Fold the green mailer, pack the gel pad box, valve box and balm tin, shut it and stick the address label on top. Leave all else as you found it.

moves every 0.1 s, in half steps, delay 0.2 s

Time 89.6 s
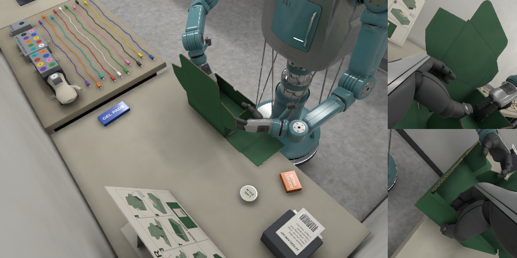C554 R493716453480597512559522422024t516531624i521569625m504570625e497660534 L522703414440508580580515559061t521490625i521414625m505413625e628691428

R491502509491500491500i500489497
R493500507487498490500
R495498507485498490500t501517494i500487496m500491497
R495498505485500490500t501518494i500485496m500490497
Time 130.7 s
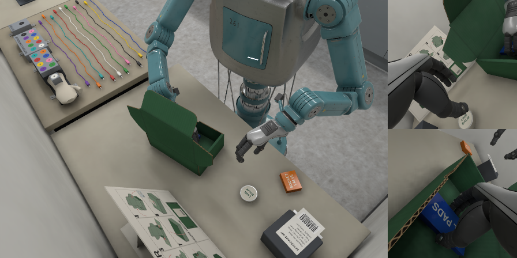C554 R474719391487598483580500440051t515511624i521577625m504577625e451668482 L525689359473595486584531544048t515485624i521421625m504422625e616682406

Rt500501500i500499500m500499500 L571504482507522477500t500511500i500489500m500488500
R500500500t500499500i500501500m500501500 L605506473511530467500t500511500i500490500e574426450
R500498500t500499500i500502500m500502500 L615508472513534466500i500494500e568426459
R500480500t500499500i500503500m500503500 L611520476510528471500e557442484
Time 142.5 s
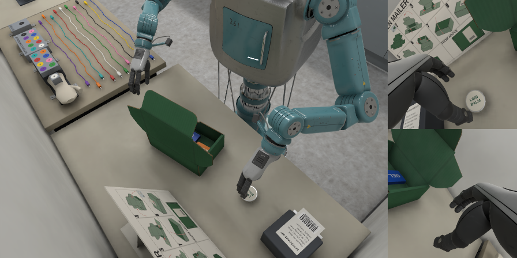C554 R434689437490595471469469410067t515506624i521588626m504587626e445664545 L526697341500600500565500576078t515500624i521407625m504407625e606671385

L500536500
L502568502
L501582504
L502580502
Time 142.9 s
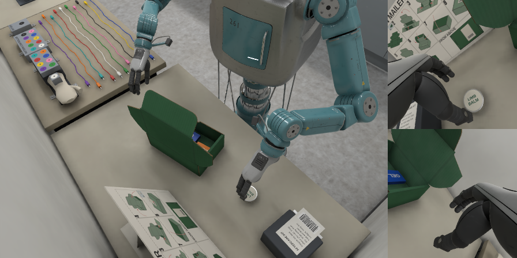C554 R434689437490595471469469410067t515506624i521588626m504587626e445664545 L526702341500600500565500576078t515500624i521407625m504407625e607672385

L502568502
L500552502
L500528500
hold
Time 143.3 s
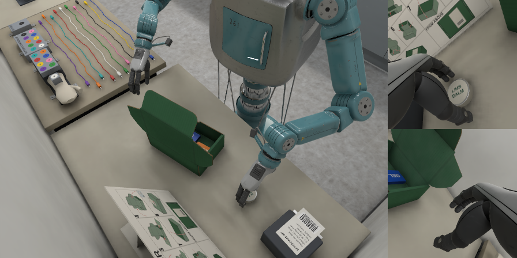C554 R434689437490595471469469410067t515506624i521588626m504587626e445664545 L526718341500600500565500576078t515500624i521407625m504407625e607676391

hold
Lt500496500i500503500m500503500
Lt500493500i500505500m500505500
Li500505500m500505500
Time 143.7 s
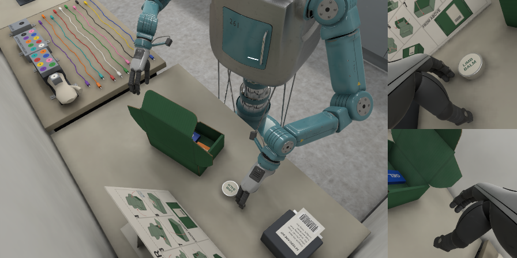C554 R434689437490595471469469410067t515506624i521588626m504587626e445664545 L526720341500600500565500576078t515500624i521407625m504407625e607677392

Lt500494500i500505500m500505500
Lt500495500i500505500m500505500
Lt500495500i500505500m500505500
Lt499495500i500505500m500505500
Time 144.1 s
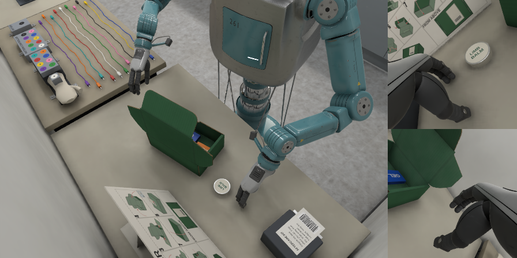C554 R434689437490595471469469410067t515506624i521588626m504587626e445664545 L526720341500600500565500576064t516492624i521413625m504413625e607677392

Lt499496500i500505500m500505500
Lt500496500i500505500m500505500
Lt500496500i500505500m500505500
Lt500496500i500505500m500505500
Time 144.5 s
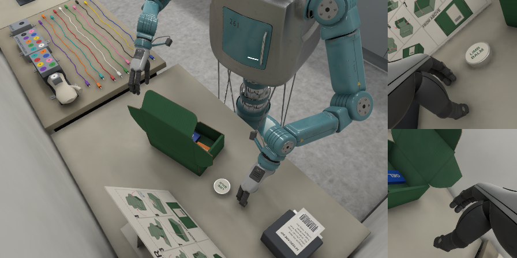C554 R434689437490595471469469410067t515506624i521588626m504587626e445664545 L526720341500600500565500576052t515487624i521420625m504419625e607677392

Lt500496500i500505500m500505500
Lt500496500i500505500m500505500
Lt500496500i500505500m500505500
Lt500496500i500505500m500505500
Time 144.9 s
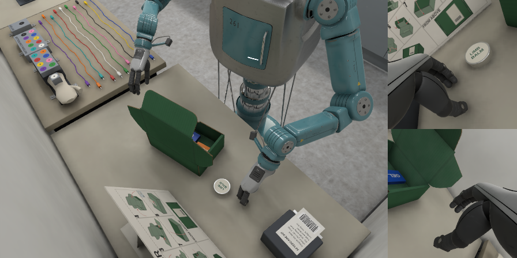C554 R434689437490595471469469410067t515506624i521588626m504587626e445664545 L526720341500600500565500576041t515482624i521426625m504425625e607677392

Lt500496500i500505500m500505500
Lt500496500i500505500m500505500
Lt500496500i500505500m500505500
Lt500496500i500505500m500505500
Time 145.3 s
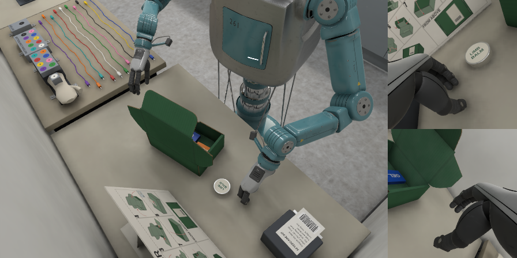C554 R434689437490595471469469410067t515506624i521588626m504587626e445664545 L526720341500600500565500576030t515477624i521432625m504432625e607677392

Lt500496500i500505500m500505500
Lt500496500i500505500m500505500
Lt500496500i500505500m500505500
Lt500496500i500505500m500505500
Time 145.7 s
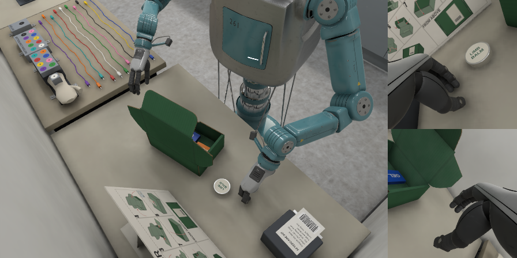C554 R434689437490595471469469410067t515506624i521588626m504587626e445664545 L526720341500600500565500576020t515473624i521438625m504438626e607677392

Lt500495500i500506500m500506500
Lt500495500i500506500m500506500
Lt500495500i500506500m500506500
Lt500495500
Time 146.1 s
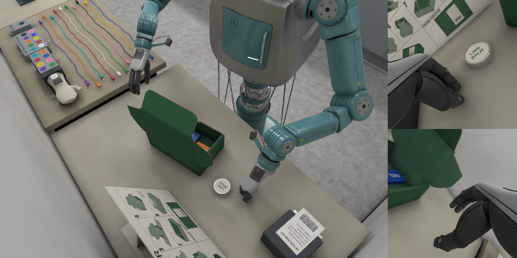C554 R434689437490595471469469410067t515506624i521588626m504587626e445664545 L526720341500600500565500576008t516468624i521445626m504445626e607677392

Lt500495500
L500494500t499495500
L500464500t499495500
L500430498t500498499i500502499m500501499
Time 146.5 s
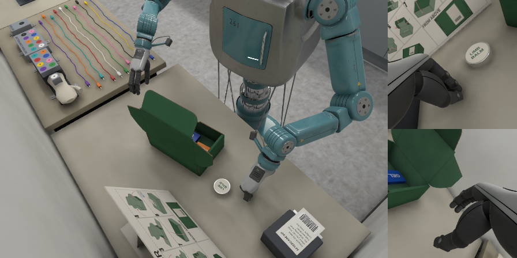C554 R434689437490595471469469410067t515506624i521588626m504587626e445664545 L526720341500600500565500576000t516462625i521449626m504449626e607677392

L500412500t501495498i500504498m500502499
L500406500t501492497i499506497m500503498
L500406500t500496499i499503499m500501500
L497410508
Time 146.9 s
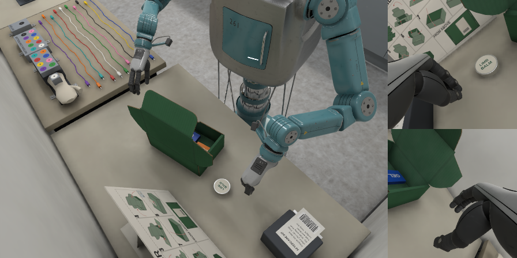C554 R434689437490595471469469410067t515506624i521588626m504587626e445664545 L526705341500600500565500576000t515460624i521450625m504450625e607674388

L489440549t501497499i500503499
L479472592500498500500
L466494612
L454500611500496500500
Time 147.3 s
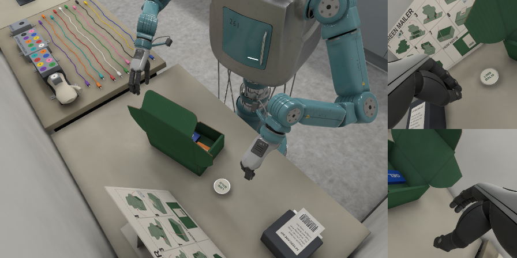C554 R434689437490595471469469410067t515506624i521588626m504587626e445664545 L525690348500600500565500576000t515459624i521450625m504451625e605670384

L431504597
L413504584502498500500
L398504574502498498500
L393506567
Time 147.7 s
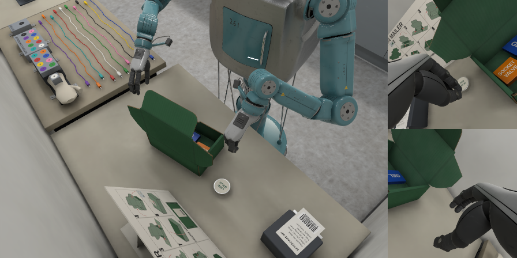C554 R434689437490595471469469410067t515506624i521588626m504587626e445664545 L513690370500600499563501578000t515459624i521450625m504451625e595677389

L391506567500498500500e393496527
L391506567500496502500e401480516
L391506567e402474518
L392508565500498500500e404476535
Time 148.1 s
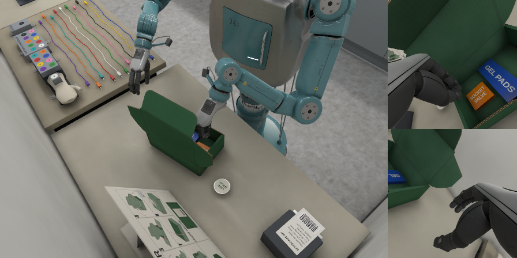C554 R434689437490595471469469410067t515506624i521588626m504587626e445664545 L490691385501600500561499579000t515459624i521450625m504451625e571679394

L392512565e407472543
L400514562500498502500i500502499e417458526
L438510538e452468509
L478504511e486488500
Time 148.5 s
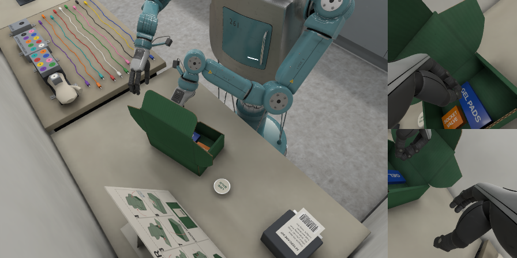C554 R434689437490595471469469410067t515506624i521588626m504587626e445664545 L467693399501600500560499580000t515459624i521450625m504451625e550673400

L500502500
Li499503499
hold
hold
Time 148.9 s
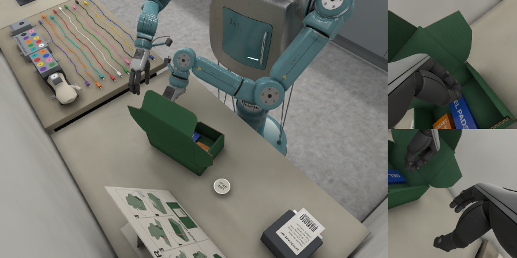C554 R434689437490595471469469410067t515506624i521588626m504587626e445664545 L462694402500600500560500580000t515459624i522449625m504451625e543668402

L542496476502496502500t500501500i500499500m500496500e534500460
L583494453502492502500t500517503i501484503m499481503e570510437
L604492440504490503500t501530502i502467502m500462502e589518442
L602494440504490503500t500537500i499466500m500462499e591518455
L598494437502490502500t500527498e595512457
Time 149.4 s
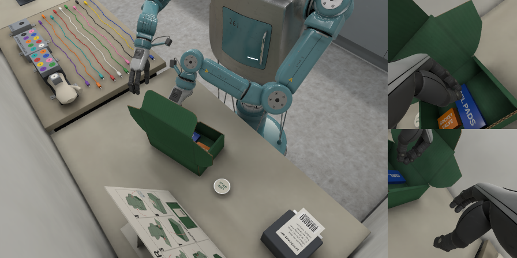C554 R434689437490595471469469410067t515506624i521588626m504587626e445664545 L470693397499600500557501582003t515463625i521445626m504445626e550669395

L595496433502490502500i499485498m500489498e596506461
L593498429504490503500e598500468
L589500426502490502500e599494472
L584504423502490502500e596488476
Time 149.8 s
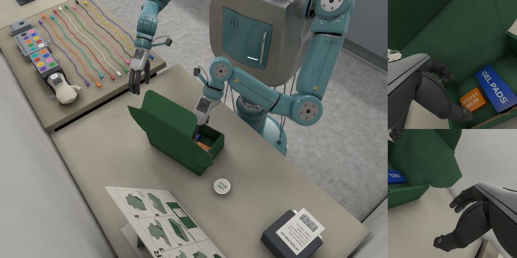C554 R434689437490595471469469410067t515506624i521588626m504587626e445664545 L491692384496600502551500586075t515499625i521410626m504407625e571672386

L574506418502490502500
L556514409502492502500
L538520406502494502500
L519516438500496502500
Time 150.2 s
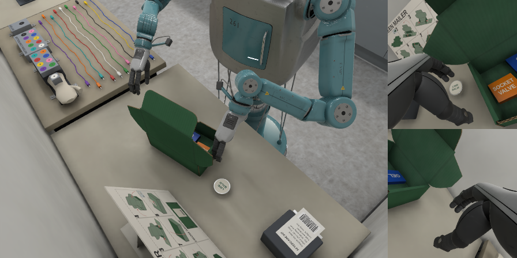C554 R434689437490595471469469410067t515506624i521588626m504587626e445664545 L508693368494600503545500589080t515501624i521406626m504406625e591670381

L507506477
hold
hold
hold
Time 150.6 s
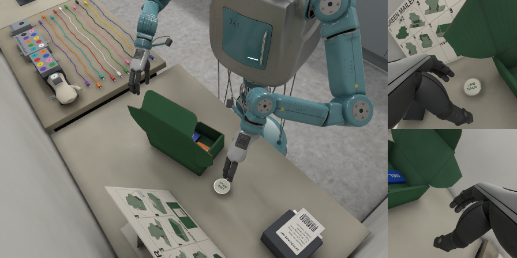C554 R434689437490595471469469410067t515506624i521588626m504587626e445664545 L514696355492600504543500590080t515501624i521406626m504406625e599668379

hold
L498500502
hold
hold
hold
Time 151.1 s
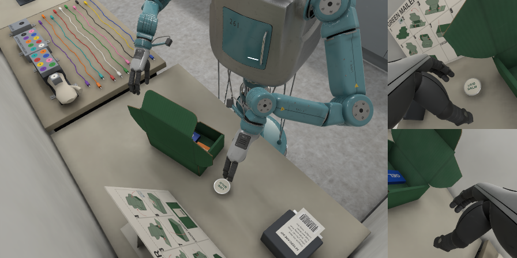C554 R434689437490595471469469410067t515506624i521588626m504587626e445664545 L514696355492600503542500591080t515501624i521406626m504406625e599668379

L487526490
L475554480
L469568477
L469566477
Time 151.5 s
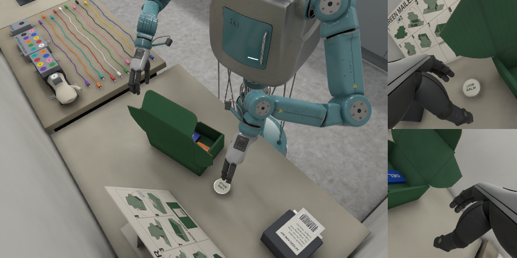C554 R434689437490595471469469410067t515506624i521588626m504587626e445664545 L512699354492600504542500591080t515501624i521406626m504406625e598668380

L475562480
L480558483e481508507
L489550490
L497540495
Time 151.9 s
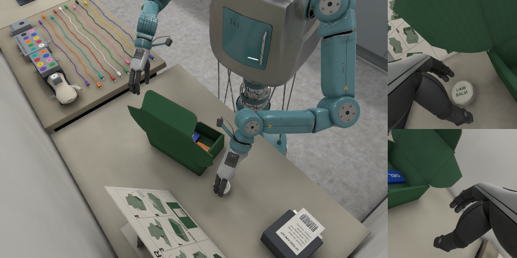C554 R434689437490595471469469410067t515506624i521588626m504587626e445664545 L506713349492600504543500590080t515501624i521406626m504406625e593672383

L500524502
L500508500
hold
L500502500m501499500
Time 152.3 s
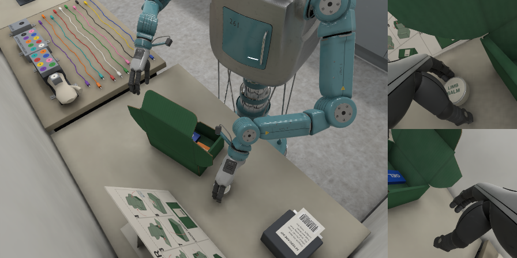C554 R434689437490595471469469410067t515506624i521588626m504587626e445664545 L505720348492600503542500591080t515501624i521406626m504406625e591673384

Lt500497500i500501499m501503500
Lt500495500i500503499m500505500
Lt500495500i500504500m500505500
Lt500495500i500506500m500505500
Lt500495500i500506500m500505500
Lt500495500i500505500m500505500
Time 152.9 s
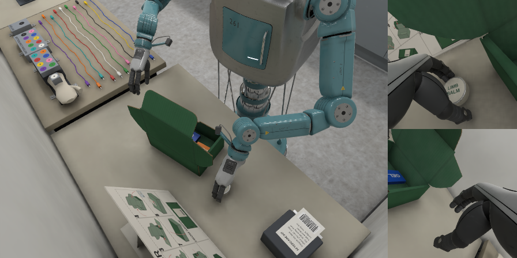C554 R434689437490595471469469410067t515506624i521588626m504587626e445664545 L505720348492600503542501591072t515496624i521409625m504410625e591673384

Lt500495500i500506500m500505500
Lt500495500i500506500m500505500
Lt500495500i500505500m500505500
Lt500496500i500505500m500505500
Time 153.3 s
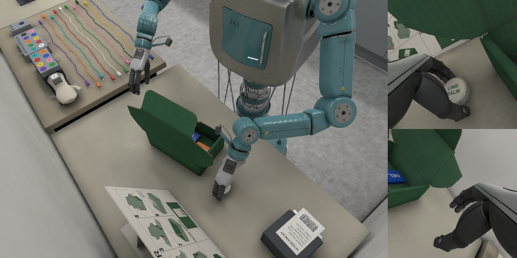C554 R434689437490595471469469410067t515506624i521588626m504587626e445664545 L505720348492600503543501591059t515490624i521417625m504415625e591673384

Lt500496500i500505500m500505500
Lt500501500i500500501m500504500
Li500499500m500504500
Lt500498500i500501500m500500501
Lt500493499i500505499
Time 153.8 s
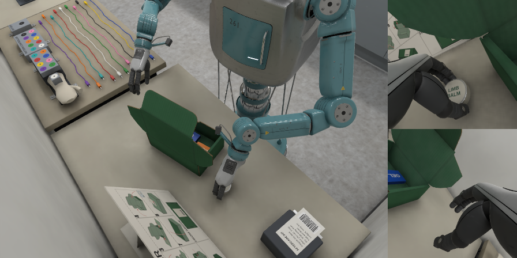C554 R434689437490595471469469410067t515506624i521588626m504587626e445664545 L505720348492600503543500591052t515488624i521421626m504420625e591673384

Lt500489499i500507499m500501500
Lt500488499i500507499m500502499
Li500508499m500504499
Lt501489499
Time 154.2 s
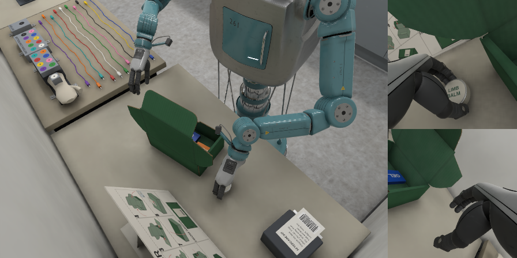C554 R434689437490595471469469410067t515506624i521588626m504587626e445664545 L505720348492600503542500591050t515487624i521422625m504421625e591673384

hold
hold
L503464505
L510428514
L522412527
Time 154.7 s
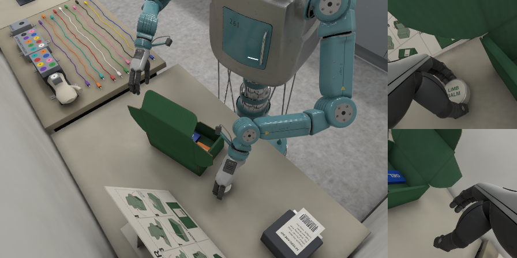C554 R434689437490595471469469410067t515506624i521588626m504587626e445664545 L505720348492600503543500591049t515486624i522422625m504421625e591673384

L532418545
L528426557e520486489
L515434563500502498500
L488450569501506496500
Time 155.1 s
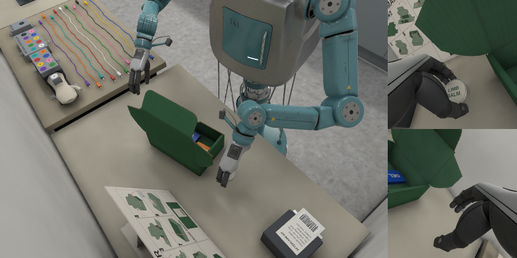C554 R434689437490595471469469410067t515506624i521588626m504587626e445664545 L509704354492600503542501591049t515486624i522422625m504421625e595671382

L459468575501510496500
L428482581499512496500
L409492584497514493500
L401496585497514493500
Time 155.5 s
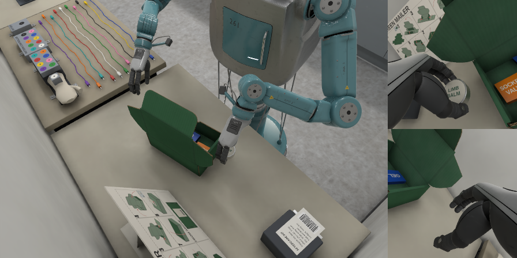C554 R434689437490595471469469410067t515506624i521588626m504587626e445664545 L507693368493600503546500589049t515486624i522422625m504421625e590671381

L399498584497514495500e391494531
L398502580499514496500
L396504576498512498500
L393510571498508498500
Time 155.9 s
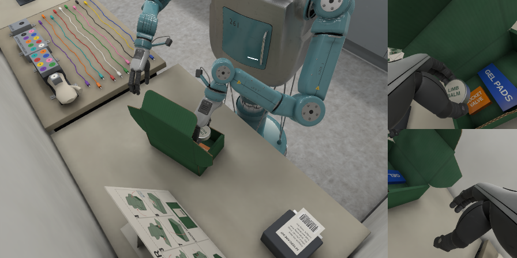C554 R434689437490595471469469410067t515506624i521588626m504587626e445664545 L487692386498600501555500584049t515486624i522422625m504421625e567672387

L396512562498506500500e411470546
L434508537e446474523
L476504511
L500502500
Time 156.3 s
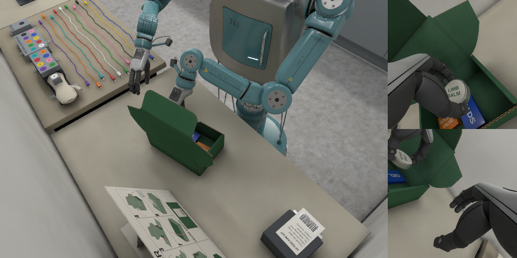C554 R434689437490595471469469410067t515506624i521588626m504587626e445664545 L465694401501600500560500580049t515486624i522422625m504421625e545667397

hold
Lt502489499i499507499
hold
L500500498
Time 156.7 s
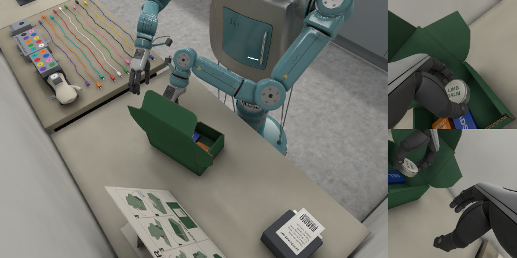C554 R434689437490595471469469410067t515506624i521588626m504587626e445664545 L462694403500600500560500580049t515486624i522422625m504421625e543666398

L500500498
hold
hold
L502526498507500507500
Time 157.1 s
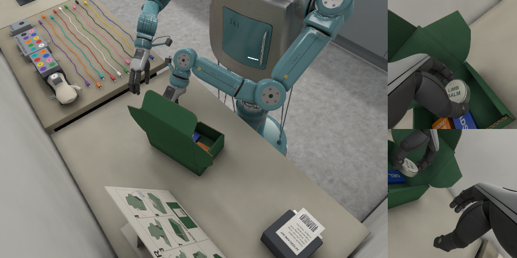C554 R434689437490595471469469410067t515506624i521588626m504587626e445664545 L462694402500600500560500580049t516486624i521422625m504421625e543666398

L503554496510500514500
L503572496508500511500
L502576500
L500574502
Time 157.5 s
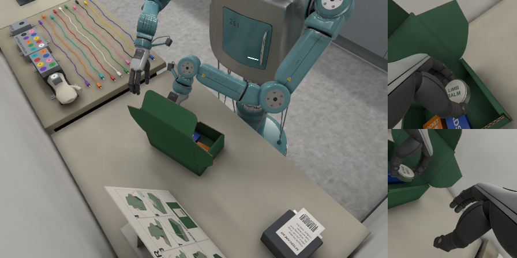C554 R434689437490595471469469410067t515506624i521588626m504587626e445664545 L462702402494600505560500580049t516486624i521422625m504421625e547669398

L500566500
L500548500e507508505
L500532500t500489499
L500516498
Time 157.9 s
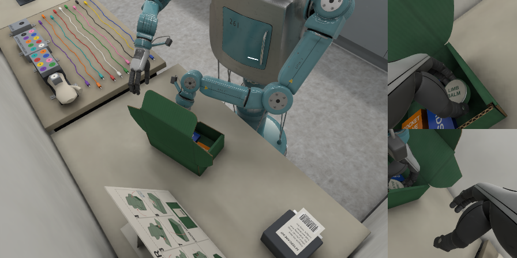C554 R434689437490595471469469410067t515506624i521588626m504587626e445664545 L462717402493600506561500580049t516486624i521422625m504421625e551674401

hold
hold
Lt500491500i500505500m500502500
L500498500t500497500i500502500m500501500
L500496500t500501500i500499500m500499500
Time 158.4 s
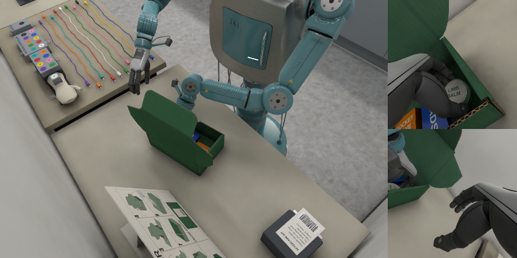C554 R434689437490595471469469410067t515506624i521588626m504587626e445664545 L462719402493600505561500580049t516486624i521422625m504421625e552675401

L500494500t500501500i500499500m500499500
L500482500t500502500i500498500m500498500
L500470500t500502500i500498500m500497500
L500466500t500505500i500494500m500495500
